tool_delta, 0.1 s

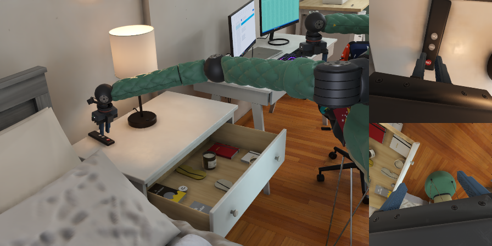R 545 599 1685, 0 100 0, 98 0 19, 110. L -422 815 1584, -19 97 18, 70 1 71, 21. Camera 1111, -3 45 89, 100 6 0

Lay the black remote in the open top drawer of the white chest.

R500501500500500500500 L529500502500501500540
